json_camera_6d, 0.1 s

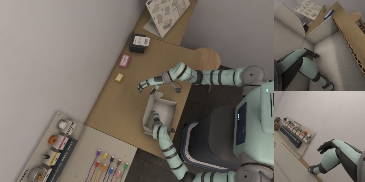R 47 4 911, -44 61 66, -89 -21 -41, 52, tips 13 7 104, 18 72 105, 3 72 106. L 132 197 1145, 10 37 92, 21 90 -38, 81, tips 12 10 103, 18 -89 104, 7 -97 104. Base. Camera 1977, -8 -37 -93
{"right": {"position": [0.047, 0.004, 0.911], "rotation": [0.111, 0.768, -0.631, -0.890, -0.205, -0.406], "gripper": 0.052, "thumb": [0.013, 0.007, 0.104], "index": [0.018, 0.072, 0.105], "middle": [0.003, 0.072, 0.106]}, "left": {"position": [0.132, 0.197, 1.145], "rotation": [0.972, -0.234, -0.009, 0.213, 0.900, -0.380], "gripper": 0.081, "thumb": [0.012, 0.010, 0.103], "index": [0.018, -0.089, 0.104], "middle": [0.007, -0.097, 0.104]}, "base": [0.000, 0.000, 0.000]}

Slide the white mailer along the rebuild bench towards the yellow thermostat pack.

{"right": {"position": [0.016, -0.003, 0.918], "rotation": [0.110, 0.769, -0.630, -0.889, -0.208, -0.408], "gripper": 0.053, "thumb": [0.013, 0.007, 0.104], "index": [0.018, 0.071, 0.105], "middle": [0.003, 0.072, 0.106]}, "left": {"position": [0.100, 0.194, 1.156], "rotation": [0.970, -0.243, -0.004, 0.220, 0.889, -0.402], "gripper": 0.081, "thumb": [0.012, 0.010, 0.103], "index": [0.018, -0.088, 0.104], "middle": [0.003, -0.087, 0.106]}, "base": [0.000, 0.000, 0.000]}
